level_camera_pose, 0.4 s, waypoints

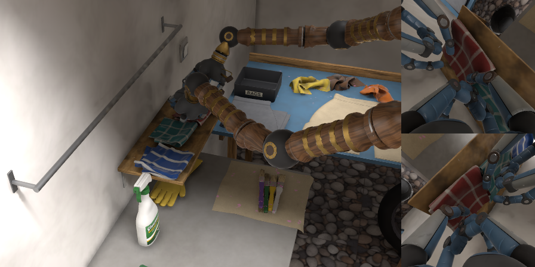R -31 1059 1666, -47 80 -36, -88 -38 30, 29, tips 0 -8 175, -26 0 109, 0 41 179, 16 0 140. L -63 1059 1578, -14 80 58, 88 37 -30, 30, tips 0 8 175, -27 0 110, 0 -42 179, 15 0 140. Base. Camera 2206, -1 59 81, 100 1 0
R492765666453580464412462530029t500500500i500500500m500500500r500500500 L484765645486580558588537470030t500500500i500500500m500500500r500500500 B500500500

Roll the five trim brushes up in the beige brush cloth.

R490765667453580463412462529030i501500504m500501500r507500490 L482764646485580558588538470030i500500504r506500490
